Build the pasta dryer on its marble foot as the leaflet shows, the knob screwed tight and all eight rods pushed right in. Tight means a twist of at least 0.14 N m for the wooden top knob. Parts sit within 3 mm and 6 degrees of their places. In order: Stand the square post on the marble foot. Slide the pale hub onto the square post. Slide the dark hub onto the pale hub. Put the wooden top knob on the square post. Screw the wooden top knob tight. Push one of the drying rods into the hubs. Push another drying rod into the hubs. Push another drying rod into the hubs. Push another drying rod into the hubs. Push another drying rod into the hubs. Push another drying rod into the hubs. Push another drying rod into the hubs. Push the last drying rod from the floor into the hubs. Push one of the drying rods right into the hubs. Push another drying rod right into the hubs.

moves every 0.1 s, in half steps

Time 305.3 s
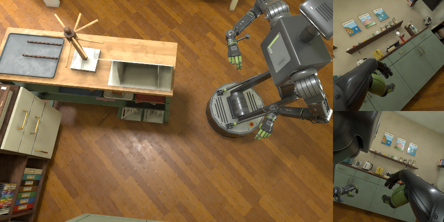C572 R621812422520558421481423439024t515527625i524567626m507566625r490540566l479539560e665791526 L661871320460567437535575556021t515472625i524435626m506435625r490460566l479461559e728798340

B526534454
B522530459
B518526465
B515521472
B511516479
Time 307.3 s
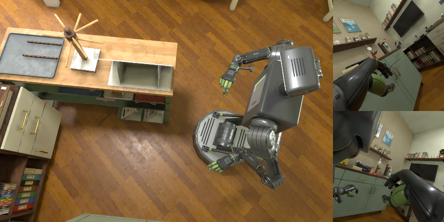C572 R597812378475557422452423459024t515527625i524567626m507566625r490540566l479539560e689791444 L577871270432566468560575529021t515472625i524435626m506435625r490460566l479461559e645798253

B524564435
B524562437
B523561438
B521557441
B520553446
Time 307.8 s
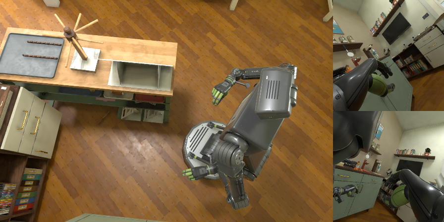C572 R581812361458557430443423471024t515527625i524567626m507566625r490540566l479539560e686791403 L536871261427567485565575514021t515472625i524435626m506435625r490460566l479461559e598798228

B518549451
B515542457
B512536463
B510529471
B507522478
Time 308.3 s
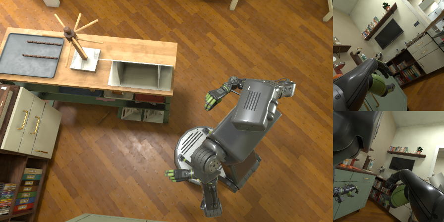C572 R570812353448557436440423479024t515527625i524567626m507566625r490540566l479539560e679791377 L512871260426567495566575505021t515472625i524435626m506435625r490460566l479461559e564798219

B504514486
hold
hold
hold
hold
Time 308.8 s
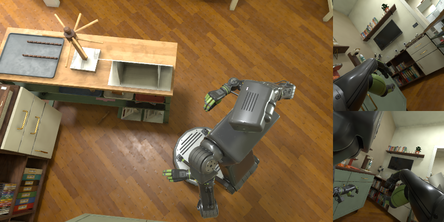C572 R569813353447557438439423481024t515527625i524567626m507566625r490540566l479539560e678791373 L509871261425566497566575503021t515472625i524435626m506435625r490460566l479461559e559798217

hold
hold
hold
hold
hold
B500501499
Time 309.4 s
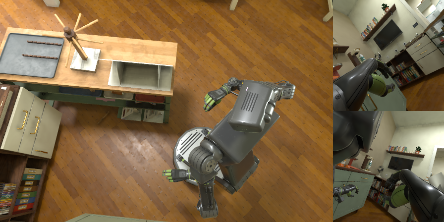C572 R569812352447557438439423481024t515527625i524567626m507566625r490540566l479539560e678791373 L508871261425566497566575503021t515472625i524435626m506435625r490460566l479461559e559798217

B501505495
B503511489
B505517483
B507524477
B509529471
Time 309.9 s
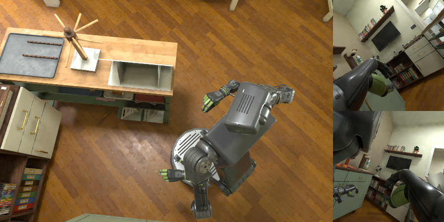C572 R565813350444557440439423484024t515527625i524567626m507566625r490540566l479539560e674791365 L500871261425566501566575500021t515472625i524435626m506435625r490460566l479461559e548798215

B511534466
B513540461
B514544456
B516549451
B517552448
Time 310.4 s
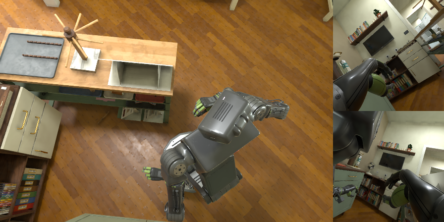C572 R551812343435557450437423494024t515527625i524567626m507566625r490540566l479539560e662791341 L473871266426566512566575490021t515472625i524435626m506435625r490460566l479461559e513798213

B518556445
B520559441
B521562438
B522564436
B522566434
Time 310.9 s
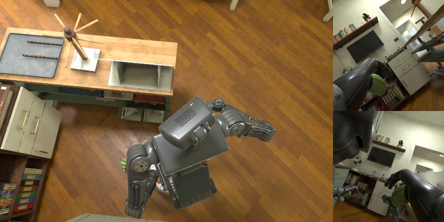C572 R529812337425557466437423509024t515527625i524567626m507566625r490540566l479539560e636791310 L435871280431566529561575475021t515472625i524435626m506435625r490460566l479461559e462798220

B522566434
B523567433
B523567433
B523566434
B522565435
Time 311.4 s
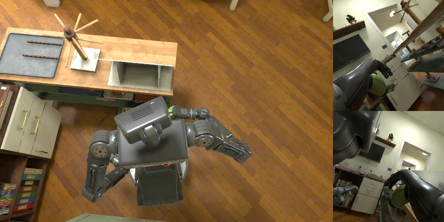C572 R504812337419557486441423524024t515527625i524567626m507566625r490540566l479539560e601791283 L398871305441566546553575460021t515472625i524435626m506435625r490460566l479461559e409798240

B521563437
B521560440
B520558442
B518554445
B516551449
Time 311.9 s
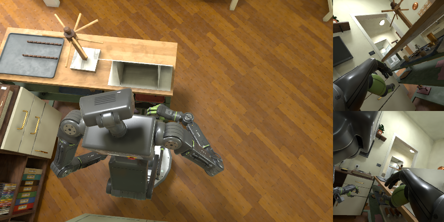C572 R482812343418557505448423537024t515527625i524567626m507566625r490540566l479539560e564791267 L372871336453567558543575449021t515472625i524435626m506435625r490460566l479461559e368798270

B515547453
B514543458
B512538463
B510532468
B508527473
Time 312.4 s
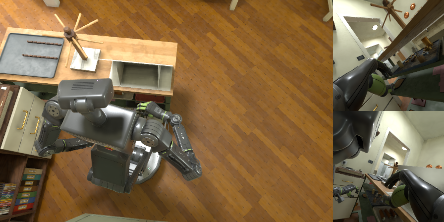C572 R468812349420558518455423545024t515527625i524567626m507566625r490540566l479539560e537791262 L358871360463567564534575443021t515472625i524435626m506435625r490460566l479461559e344798295

B506521479
B504515485
B503509491
hold
hold
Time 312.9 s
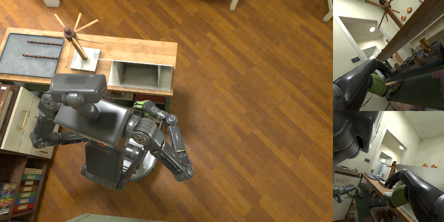C572 R464812351421557522457423547024t515527625i524567626m507566625r490540566l479539560e529791261 L355871368466567566531575441021t515472625i524435626m506435625r490460566l479461559e337798303

hold
hold
hold
hold
R499502502 L499502502
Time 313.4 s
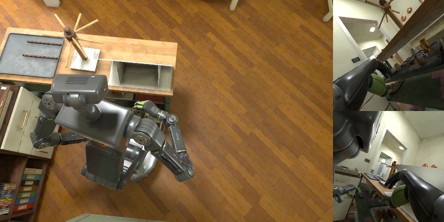C572 R464812351421557522457423547024t515527625i524567626m507566625r490540566l479539560e529791261 L355871367466566566531575441021t515472625i524435626m506435625r490460566l479461559e337798303

R501508503e500508500 L500508500e500508500
R499518502e500518500 L502518501e498518499
R499526502e501528498 L501526503e498528499
R499534502e501536498 L499534502e499534497
R499542502e498542499 L499542502e501540498
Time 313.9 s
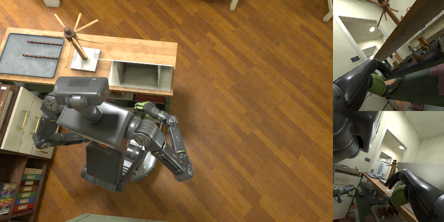C572 R464819351421557522457423547024t515527625i524567626m507566625r490540566l479539560e529797261 L355877367466566566531575441021t515472625i524435626m506435625r490460566l479461559e338804303

R501548503e498544499 L500548500e504546501
R501548503e498544499 L499548502e503546503
R499546502e498544499 L499546502e504544501
R499542502e498540499 L501542503e502542501
R501536503e501538498 L501536503e498538499
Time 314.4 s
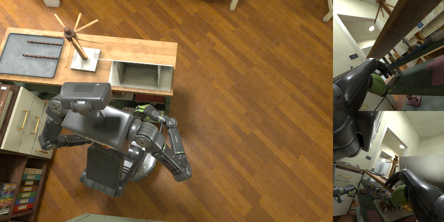C572 R464832351421557522457423547024t515527625i524567626m507566625r490540566l479539560e528809261 L355890367466566566531575441021t515472625i524435626m506435625r490460566l479461559e339817304

R501538503e501538498 L500538500e498538499
R499538502e501538498 L500538500e498538499
R499540502e501538498 L499540502e500540500
R499538502e501538498 L499538502e500538500
R499536502e501538498 L499536502e499538497
